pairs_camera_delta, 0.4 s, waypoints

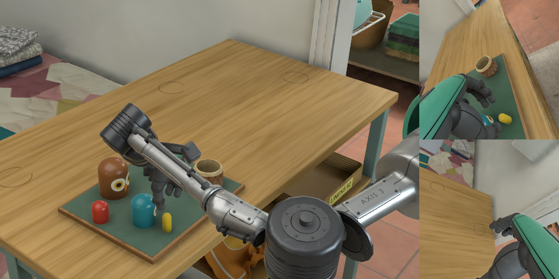R 303 -340 1354, -2 86 51, -44 -47 77, 96, tips 15 -12 123, 21 106 124, 4 106 125, -13 107 122, -28 104 102. L -77 104 1111, -2 85 52, -39 47 -79, 33, tips 15 -23 124, 24 -70 125, 6 -70 125, -10 -40 66, -21 -39 60. Camera 753, 3 -86 -52

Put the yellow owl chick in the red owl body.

R: position x=+1 y=+0 z=-1 | L: position x=-1 y=+4 z=+3 rotation rx=+0.1 ry=+0.1 rz=+0.4 grip=+1 thumb thumb_x=+0 thumb_y=+0 thumb_z=+0 index index_x=+0 index_y=+0 index_z=+0 middle middle_x=+0 middle_y=+0 middle_z=+0 ring ring_x=+0 ring_y=+0 ring_z=+0 little little_x=+0 little_y=+0 little_z=+0
